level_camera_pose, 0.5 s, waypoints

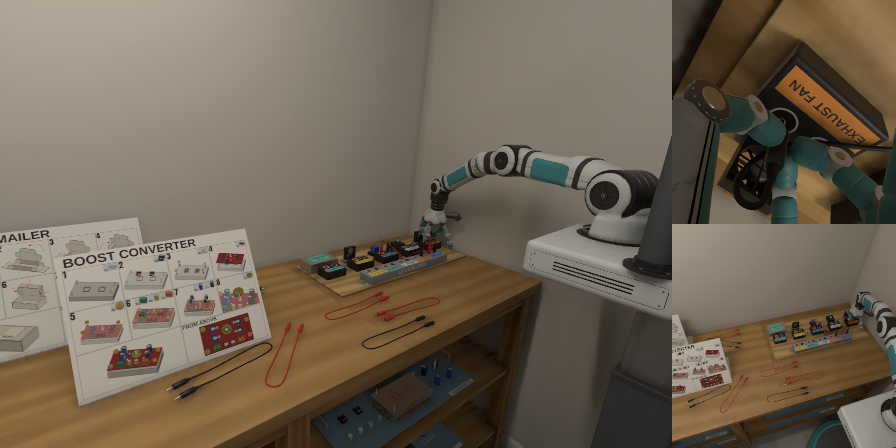R 458 514 1602, -1 98 22, -92 7 -38, 10, tips 0 -13 132, 101 -33 138, 7 10 132, -8 11 133, -102 -33 138. Base. Camera 570, 1 28 96, 100 -4 0
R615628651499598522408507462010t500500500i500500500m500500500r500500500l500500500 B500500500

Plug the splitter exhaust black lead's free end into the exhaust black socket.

R615630651499598522408507462000t500513490i491503506m494491492r508489491l509503505
